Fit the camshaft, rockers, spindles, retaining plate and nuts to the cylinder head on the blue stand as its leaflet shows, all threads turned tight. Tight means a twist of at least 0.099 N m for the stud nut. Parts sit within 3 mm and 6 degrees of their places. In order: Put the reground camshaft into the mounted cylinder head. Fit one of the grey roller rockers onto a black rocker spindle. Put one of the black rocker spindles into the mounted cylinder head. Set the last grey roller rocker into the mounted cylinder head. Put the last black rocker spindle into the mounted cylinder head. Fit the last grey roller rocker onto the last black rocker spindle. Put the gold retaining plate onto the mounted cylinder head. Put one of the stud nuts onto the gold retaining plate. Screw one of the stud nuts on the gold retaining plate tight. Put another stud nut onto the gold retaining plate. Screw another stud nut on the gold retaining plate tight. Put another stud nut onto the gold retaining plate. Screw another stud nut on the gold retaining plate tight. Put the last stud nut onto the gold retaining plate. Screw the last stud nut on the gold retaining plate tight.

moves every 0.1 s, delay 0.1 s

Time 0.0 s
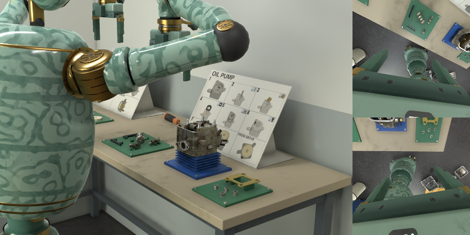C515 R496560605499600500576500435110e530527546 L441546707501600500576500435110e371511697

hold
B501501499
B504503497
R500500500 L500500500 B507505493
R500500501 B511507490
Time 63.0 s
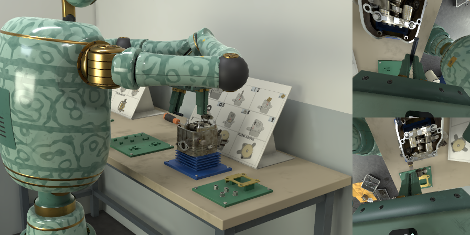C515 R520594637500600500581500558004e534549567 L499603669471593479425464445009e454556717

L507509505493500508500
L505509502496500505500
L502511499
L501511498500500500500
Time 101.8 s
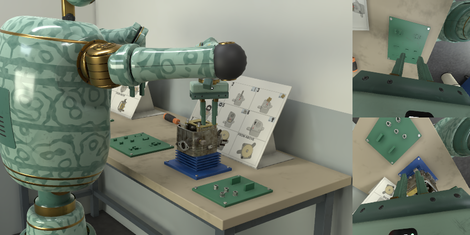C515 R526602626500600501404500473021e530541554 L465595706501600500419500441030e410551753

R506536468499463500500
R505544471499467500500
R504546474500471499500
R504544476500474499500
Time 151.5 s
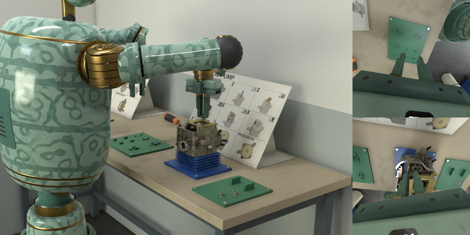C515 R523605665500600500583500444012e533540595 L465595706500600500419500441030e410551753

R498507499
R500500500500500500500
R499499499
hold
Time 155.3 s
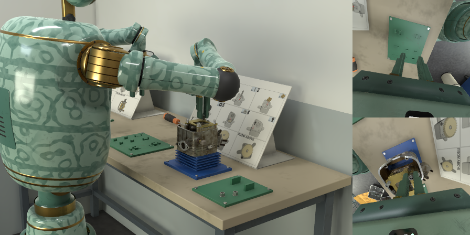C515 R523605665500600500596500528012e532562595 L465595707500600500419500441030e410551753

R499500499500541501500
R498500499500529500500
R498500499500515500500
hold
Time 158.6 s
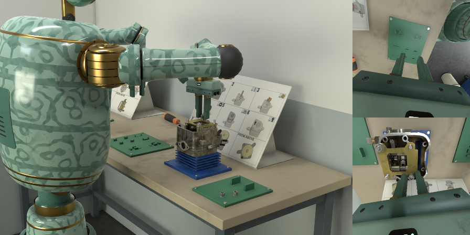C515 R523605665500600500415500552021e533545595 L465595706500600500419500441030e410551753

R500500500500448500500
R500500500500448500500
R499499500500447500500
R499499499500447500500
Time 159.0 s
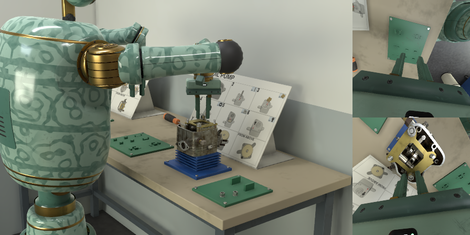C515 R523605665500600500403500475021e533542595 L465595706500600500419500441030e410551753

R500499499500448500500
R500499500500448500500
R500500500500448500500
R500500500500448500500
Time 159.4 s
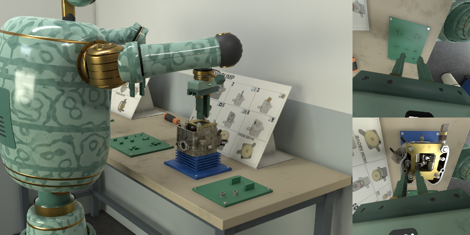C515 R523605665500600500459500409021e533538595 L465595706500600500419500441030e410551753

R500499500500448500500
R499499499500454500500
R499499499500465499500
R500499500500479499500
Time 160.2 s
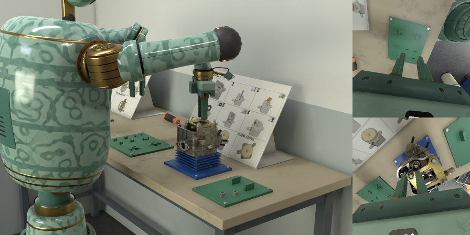C515 R523605665500600500524500403017e532534596 L465595706500600500419500441030e410551753

hold
R499500500
hold
R499500500500507500500
R499500500500518500500
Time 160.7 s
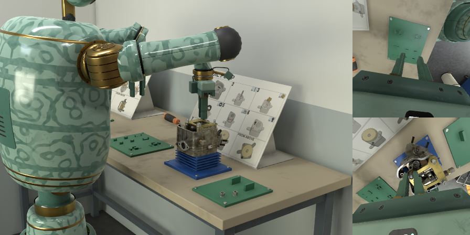C515 R523605665500600500523500403012e532535596 L465595706500600500419500441030e410551753

R499500499500532500500
R499500499500544501500
R499500499500551501500
R499500499500553500500
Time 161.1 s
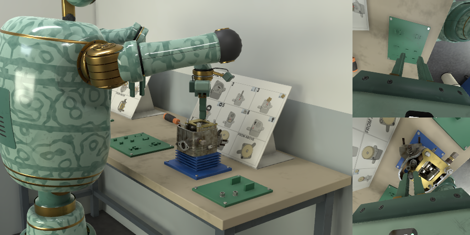C515 R523605665500600500469500405012e533537596 L465595707500600500419500441030e410551753

R499500499500552500500
R499500499501553501500
R499500499501553501500
R499500499500552500500
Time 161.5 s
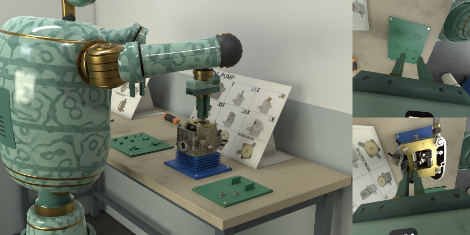C515 R523605666500600500410500457012e533540595 L465595707500600500419500441030e410551753

R499500499500552500500
R499500499500553500500e501514499
R499500499500553501500
R498500499501552501500
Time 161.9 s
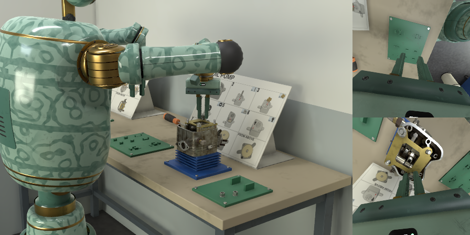C515 R523605666500600500411500545012e533546595 L465595707500600500419500441030e410551753

R498500499500552500500
R498500499500552501500
R498500499500553501500
R498500499500553501500
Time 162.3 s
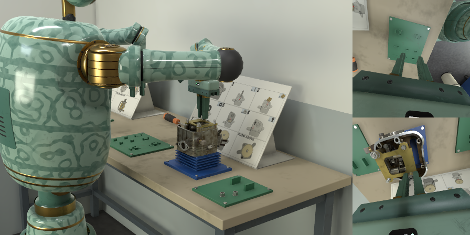C515 R523605665500600500460500592012e533550594 L465595707500600500419500441030e410551753

R498500499500552501500
R498500500500552500500
R498500500500553500500
R498500500501553501500
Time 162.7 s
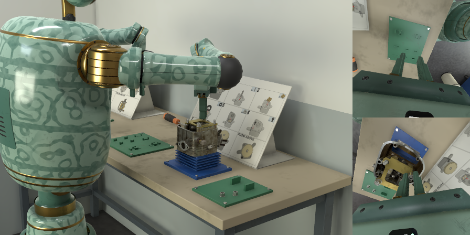C515 R523605665501600499539500592012e533555595 L465595706500600500419500441030e410551753

R498500500501552501500
R498500500501552501500
R498500500500552501500
R498500500500552501500
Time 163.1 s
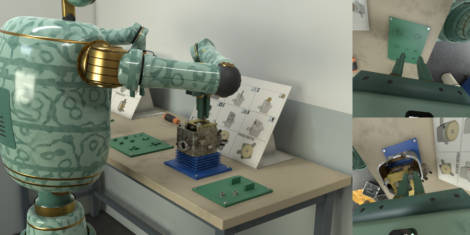C515 R523605665500600500593500536012e532560595 L465595706500600500419500441030e410551753

R498500500501546500500
R499500500501534500500
R499500500500521501500
R499500500500509501500
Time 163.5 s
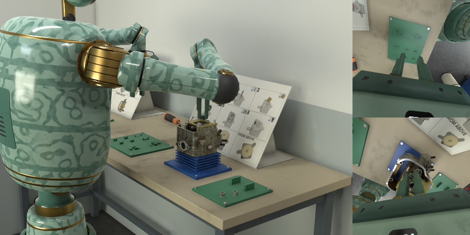C515 R523605665500600500597500476012e531564596 L465595706500600500419500441030e410551753

hold
hold
R499500500500499500510
R499500500500499500509
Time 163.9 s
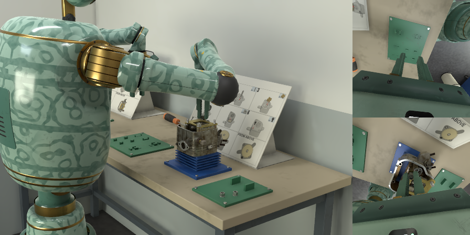C515 R523605665500600500596500472012e531565596 L465595706500600500419500441030e410551753

hold
hold
R499499500500498500500
R499499500500488500500
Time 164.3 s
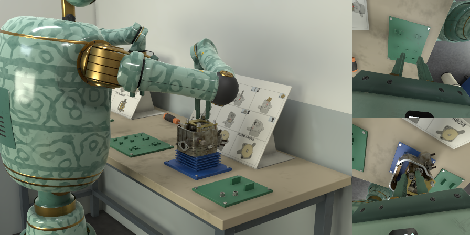C515 R523605665500600500596500474021e531565596 L465595706500600500419500441030e410551753

R500499500500476500500
R500500499500462500500
R500500499500452499500
R500499499500448499500e502490498
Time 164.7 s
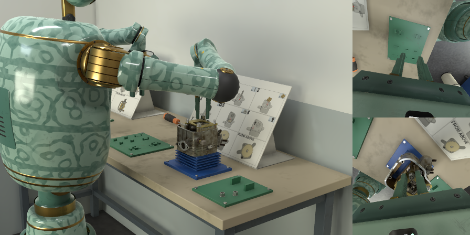C515 R523605665500600500599500517021e532560595 L465595706500600500419500441030e410551753

R499499500500447500500
R499500500500448500500
R500499500500448500500
R500499499500448500500
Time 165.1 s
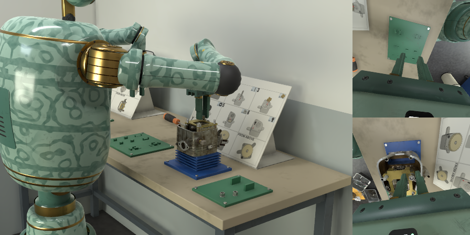C515 R523605665500600500556500583021e533555595 L465595706500600500419500441030e410551753

R500499499500447500500
R499499500500448500500
R500499500500448500500
R500499500500447500500
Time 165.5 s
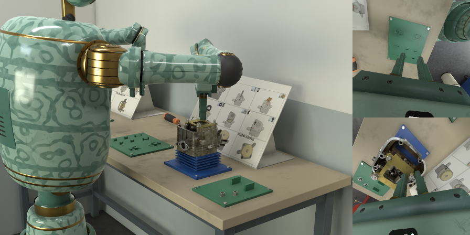C515 R523605665500600500479500598021e533550595 L465595706500600500419500441030e410551753

R499500499500448499500
R499500499500448499500
R500499500500447500500
R500499500500448500500
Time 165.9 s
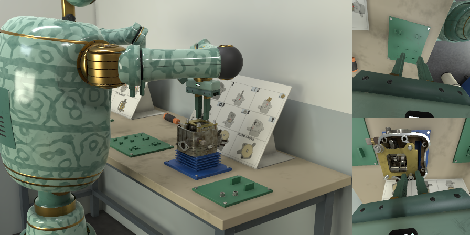C515 R523605665500600500415500552021e533545595 L465595706500600500419500441030e410551753

R500499500500447500500
R499499500500447500500
R499499500500448500500
R500500499500448500500
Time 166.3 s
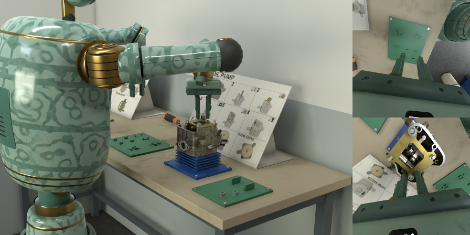C515 R523605665500600500403500474021e533540595 L465595706500600500419500441030e410551753

R500500499500448500500
R500499500500447500500
R499499500499448500500
R500499500500448499500
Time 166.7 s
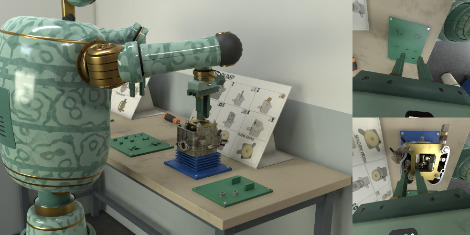C515 R523605665500600500451500413021e532536596 L465595706500600500419500441030e410551753

R500500500500450500500
R500499499500460500500
R499499499500472500500
R499500499500486500500
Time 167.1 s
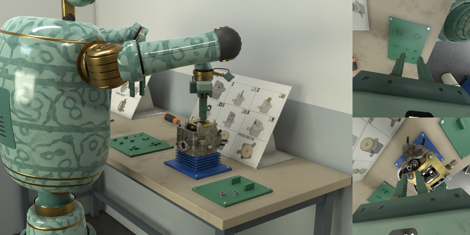C515 R523605665500600500516500401021e532534596 L465595706500600500419500441030e410551753

R500500500
hold
R499499500500500500479
hold
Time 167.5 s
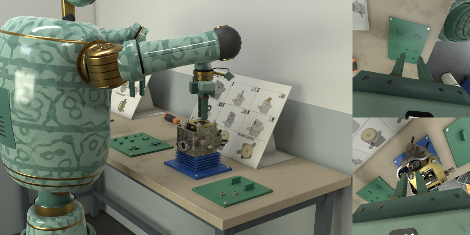C515 R523605665500600500524500403021e532534596 L465595706500600500419500441030e410551753

hold
hold
R500500500500503500500
R500500500500512500500
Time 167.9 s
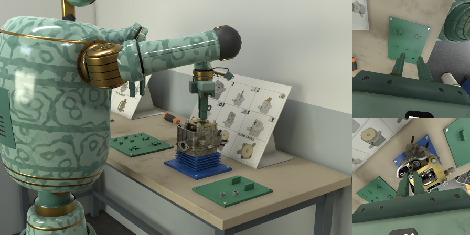C515 R523605665500600500523500403012e532534596 L465595706500600500419500441030e410551753

R500500500500524500500
R500500500500538500500e502510498
R500500500500548500500
R500500499500552500500
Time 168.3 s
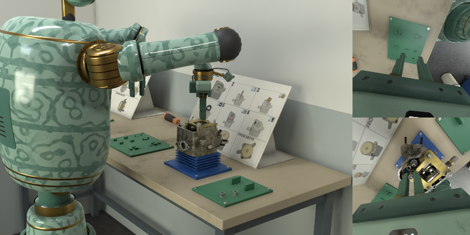C515 R523605665500600500478500402012e533537596 L465595706500600500419500441030e410551753

R500500499501552500500
R499500499501552500500
R499500499500552500500
R499500499500552500500
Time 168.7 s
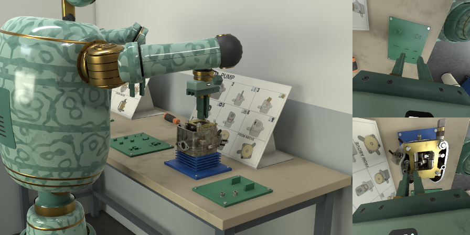C515 R523605666500600500415500448012e533541595 L465595707500600500419500441030e410551753

R499500499500552500500
R499500499501553501500
R499500499501553501500
R499500499500552500500
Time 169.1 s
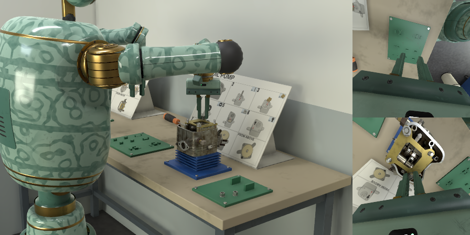C515 R523605666500600500403500525012e533545595 L465595707500600500419500441030e410551753

R498500499500552500500
R498500499500552501500
R498500499500552501500
R498500499500553501500
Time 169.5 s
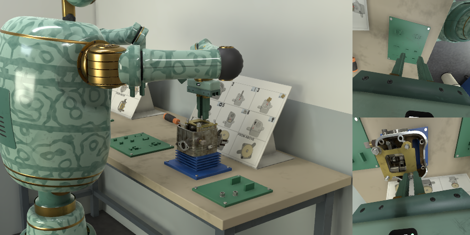C515 R523605665500600500451500587012e533549595 L465595707500600500419500441030e410551753

R498500499500552501500
R498500499500552501500
R498500500500552501500
R498500500501552500500
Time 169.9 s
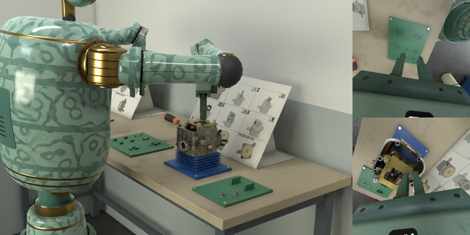C515 R523605665500600500529500596012e533554595 L465595706500600500419500441030e410551753

R498500500501552500500
R498500500500553501500
R498500500500553501500
R498500500501552501500
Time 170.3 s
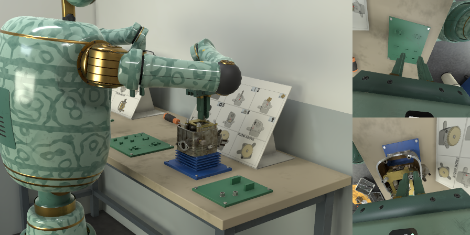C515 R523605665500600499589500545012e532559595 L465595706500600500419500441030e410551753

R498500500501549501500
R498500500501540501500e496515502
R499500500500528500500
R499500500500514500500
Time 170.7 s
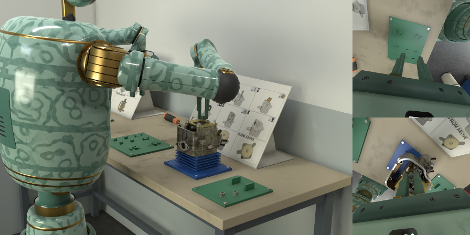C515 R523605665500600500598500480012e531564596 L465595707500600500419500441030e410551753

hold
hold
R499500500500500500510
R499500500500500500509
